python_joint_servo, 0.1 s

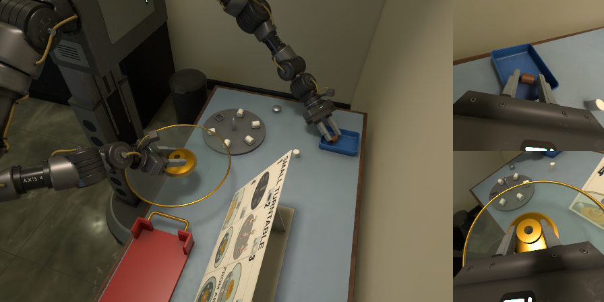R joints -4 59 -35 131 -29 -18 -137, 337 -190 914, 38 71 -60, 88 -47 0, 48. L joints 54 21 -95 44 3 4 -104, 750 186 811, 72 -44 -53, -52 -85 0, 36. Torso joints 834. Base. Camera 756 -706 1665, -29 59 -75, 91 41 -3
right.servo_j([-0.066, 1.027, -0.607, 2.289, -0.510, -0.317, -2.390])
right.gripper.move(0.048)
left.servo_j([0.948, 0.372, -1.655, 0.766, 0.057, 0.065, -1.820])
left.gripper.move(0.036)
torso.move(0.834)
base.move(0.000, 0.000, 0.000)

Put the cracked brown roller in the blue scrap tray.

right.servo_j([-0.073, 1.034, -0.603, 2.297, -0.501, -0.313, -2.391])
right.gripper.move(0.036)
left.servo_j([0.973, 0.417, -1.654, 0.868, 0.037, 0.010, -1.816])
left.gripper.move(0.040)
